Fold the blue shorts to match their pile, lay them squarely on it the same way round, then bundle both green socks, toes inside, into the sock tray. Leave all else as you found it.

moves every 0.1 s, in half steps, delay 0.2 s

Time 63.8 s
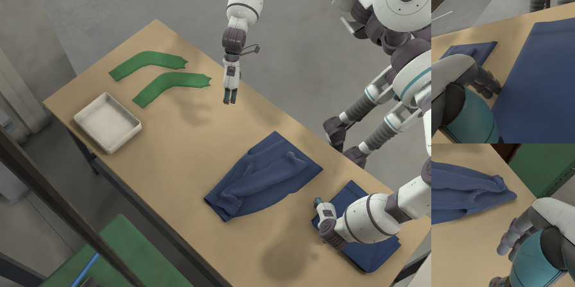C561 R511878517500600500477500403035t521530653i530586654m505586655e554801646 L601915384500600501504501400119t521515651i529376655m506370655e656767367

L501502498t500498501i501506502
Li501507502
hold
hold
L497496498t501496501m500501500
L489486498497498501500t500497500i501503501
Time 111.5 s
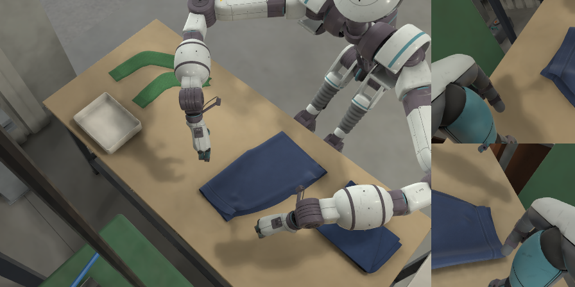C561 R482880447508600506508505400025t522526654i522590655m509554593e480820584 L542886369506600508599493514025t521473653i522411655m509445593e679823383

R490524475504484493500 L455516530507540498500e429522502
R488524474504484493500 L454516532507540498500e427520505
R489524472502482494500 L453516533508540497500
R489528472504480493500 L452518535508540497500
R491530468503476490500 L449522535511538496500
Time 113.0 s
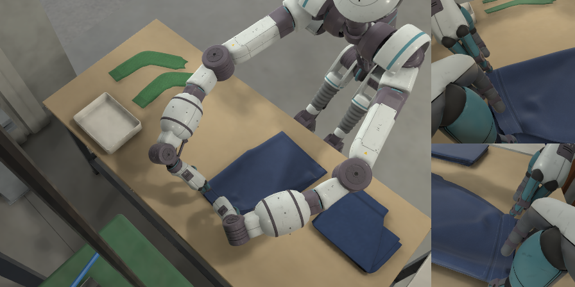C561 R479904423526594521563500423024t522527654i522589655m509554593e497837527 L507904395525594522568499427023t521472653i522411655m509445593e612839400

R501502498
hold
R500500500500500500500 L500500500
hold
hold
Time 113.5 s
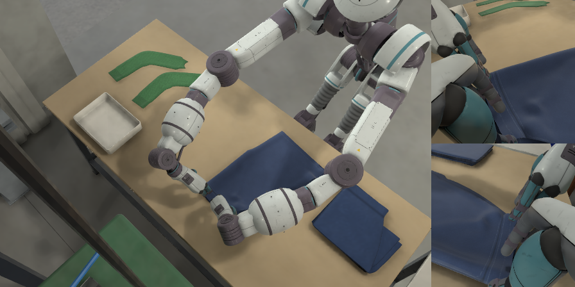C561 R479906421526594522565500424024t522527654i522589655m509554593e501837519 L505905396526594523565500424023t521472653i522411655m509445593e606840404

Rt500501500i500499500
R499502502t500504499i500497499m500500499 L500504500
R499506502t500502500i500499500m499500500 L499508502
R497510500t500502500i500498500 L497512503
R497512500t500506499i501494499m500500498 L496512502
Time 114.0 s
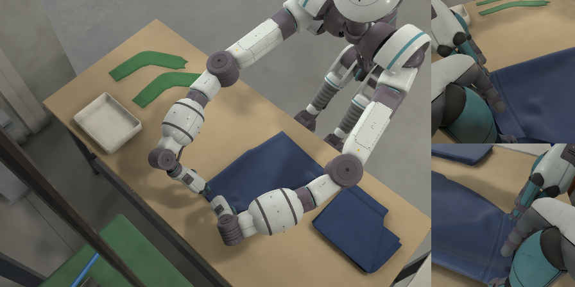C561 R479906421526594522566500424021t522529653i522587654m509554593e501837519 L505906396526594522565500424023t521472653i522411655m509445593e606840404

R497512500t500501500i500500501m501500500 L497510500
R497512500i500501500m500500501 L497510500
R497510500t500503500i500497500m500501500 L497512500e495496503
R497510500t500499500i500499500m500501501 L497512503e495498503
R497512500 L496510502
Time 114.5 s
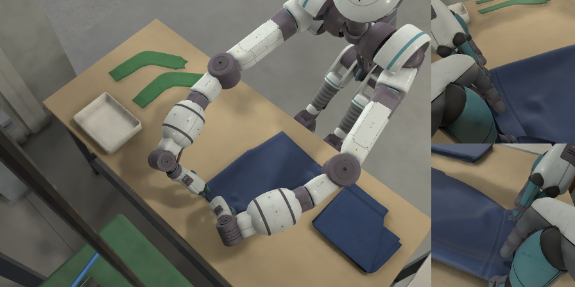C561 R478909421526594522566500424018t522531653i523586655m509554593e503838518 L504909396526594523565500424023t521472653i522411655m509445593e604841406

R497512500t500499500i500500501m500500501 L496512502
R496512499i500499500 L496512502
R496510499t500501500 L496512502
R497510500 L497512500
R496512502t500501500 L499512502
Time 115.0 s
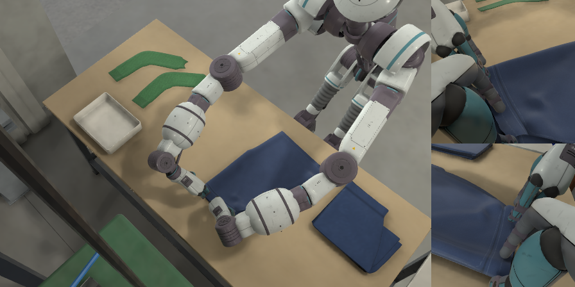C561 R477912421526594522565500424017t522532653i523584655m509555593e505839515 L503912397526594523565500424023t521472653i522411655m509445593e602841407

R497510500 L499510502
R498506499 L499506502
hold
hold
hold
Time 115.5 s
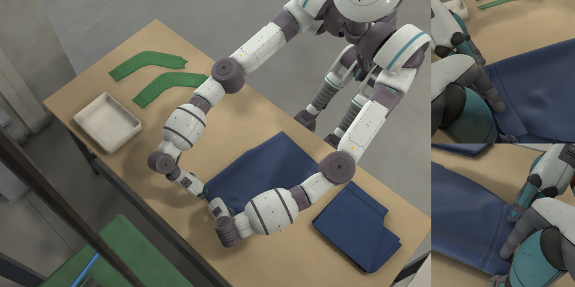C561 R477914422526594522565500424016t522533653i523584655m509555593e507840513 L503914397526594523566500424023t521472653i522411655m509445593e601842409

hold
R500504503 L500504500
R502506501 L502506501
R502506501 L502506501
R503506500 L502504501
R502506501 L502506501
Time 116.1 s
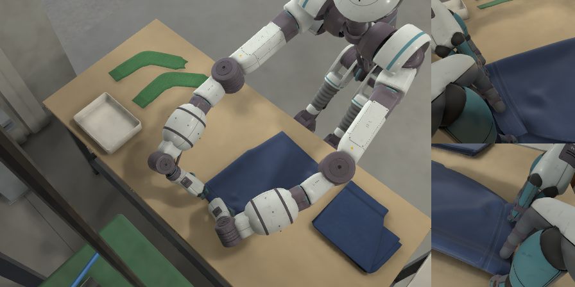C561 R477915422526594522565500424016t522533653i523584655m509555593e506840513 L503915397526594522565500424023t521472653i522411655m509445593e601843409

R502506501
R502506501
L500504500
hold
L502506501
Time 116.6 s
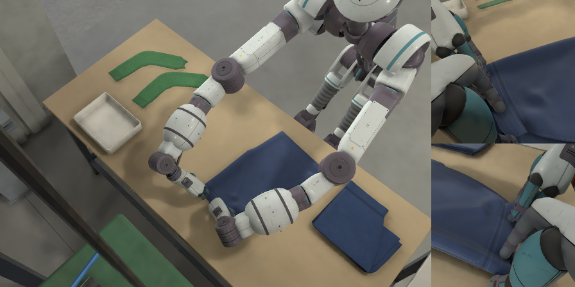C561 R477916422526594522565500424016t522533653i523583655m509555593e506841514 L503916398526594523566500424023t521472653i522412655m509445593e601843409

hold
R500506500i499500500
hold
Li499499500
hold
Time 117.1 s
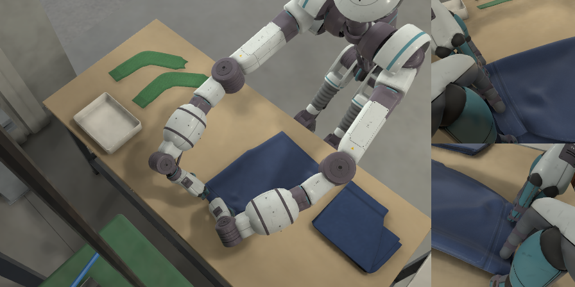C561 R477916422526594522565500424016t522532653i523583655m509555593e506841514 L503916398525594523566501424023t521472653i522412655m509445593e602843409

hold
Rt499502500i500498500 Lt500498500i500502500
Rt500504499i501497499m500500499 L499504502t501494499i501505499m500500499
R500506500t499500500i500501500m500499500 Lt501486497i502513497m500501496
Rt500502500i500497500 L497506503t502477494i503523494
R500504500t500503501i500498501 Lt503470490i505530490m500500496
R500506500i500496500 L500506500i504526491m500500496
Rt500504500i500499499m500501500 L500504500t501486496i503518494m500500496
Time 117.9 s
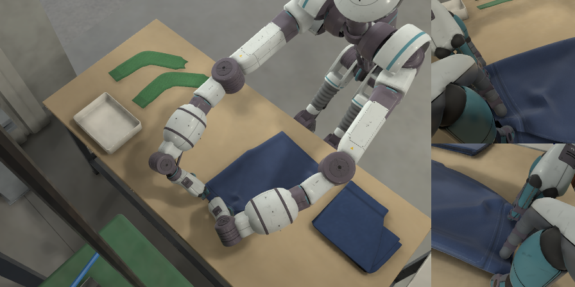C561 R478916422526594522565499424013t521535653i523583655m509554593e507841513 L503916399525594523565501424000t523454649i524425652m509446589e601844409

R500506500t500505499i501492499 L500504500t501489497i503516495m500500496
R500506500t501514496i502483496m500500497 L500504500m500500496
Rt500501500i499500500m499500500 L499506502t500491497i502514495m500500496
R499506502t500500501i500503500m500500501 L499506502t500494499i501511497m500500496
Rt499498502 L499506502t500496499i501510497
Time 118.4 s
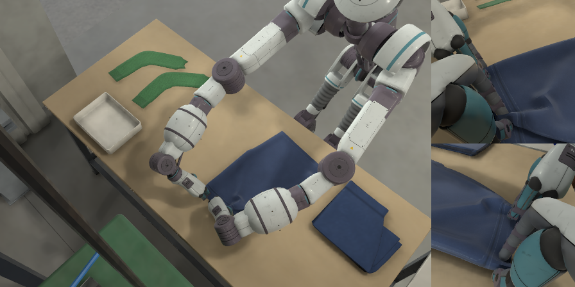C561 R478916421526594522566499424000t522546651i523578655m509554591e507841513 L502916399525594523566501425000t523449649i525428652m509446583e601844409

L497506503t500490497i502514495m500499498
R500506500t500504500 Li502513496
Rt500505500 L499506502t501482493i503519492
Rt500505500 L497506503t502476490i505525489
Rt500504500i499501500 Lt502474489i505526488
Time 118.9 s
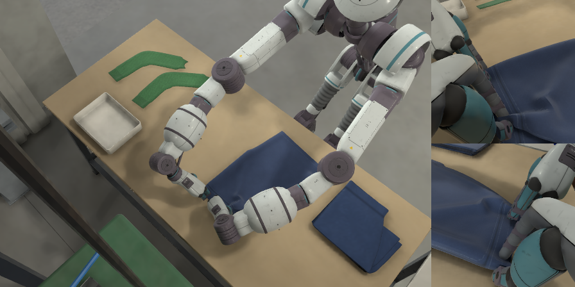C561 R478916422526594522565500424003t521545653i524582655m509554593e507842514 L502916400526594523566500424000t523451650i525431653m509445579e601844409

Rt500505500 L496506502i505527488
R500508500t500505500 L496506502i505527487m500499499
Rt500505499 Lt502473488i505528487
R498506499t500506498i500496500m500500499 Lt502473488
Rt502519493i503483496m500500497
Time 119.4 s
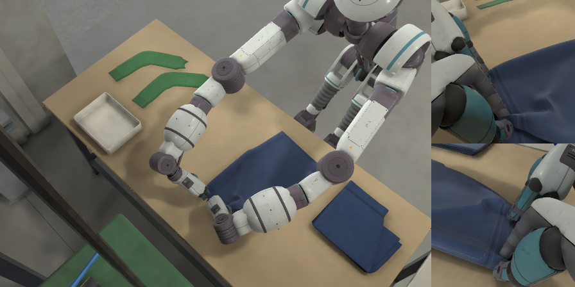C561 R478916422526594522565500424000t521551654i523582654m509554593e507842514 L501916401526594523566500424000t523451651i526431653m509444579e600844410

Rt504529486i505471489m500499496 Lt502472488i505529486
R500506500t504532484i506468487m500500496
Rm500500496
Rm500500496
Rm500500496 Li506530486
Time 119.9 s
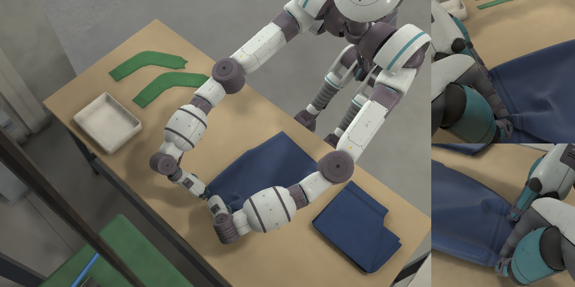C561 R478916422526594522565500424000t522558652i523578654m509554589e507842513 L501916401526594523565500424000t523450651i525431653m509444578e600844410

Rm500500496 Lt503472487
R500506500m500500496
Rm500500496 Lt503471487
Rm500500496
Rm500501497 L498502499t502473488i505528487m500500501
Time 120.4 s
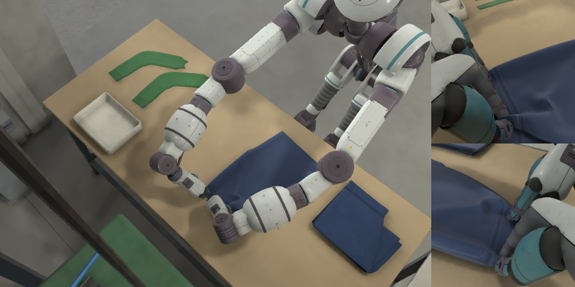C561 R478916422526594522565500424000t522558652i523578654m509554582e507842514 L501916401526594523565500424000t523451651i525431654m509444578e600844410

L501502496t500489495i502512494m500502504
Rm500501499 L502502494t499512501i499490500m500502510
L504500493t499523502i497479501m500502509
L504496493t499526503i497477502m500500505
L504498493502500501500t499517501i497480501m500500503
